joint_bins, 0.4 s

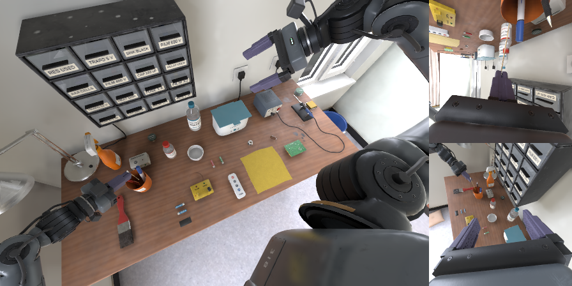R joints 93 120 -58 134 -60 32 -106, 344 -414 509, 66 42 -63, 69 -68 26, 94. L joints 41 23 -33 80 -71 4 20, 551 6 233, 7 -90 -43, 99 1 15, 1. Torso joints 574. Base. Camera 198 -51 808, 28 -37 -89, -80 -60 0

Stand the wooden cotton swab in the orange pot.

128 128 128 128 128 128 128 255 123 126 122 113 135 132 111 0 128 128 128 128
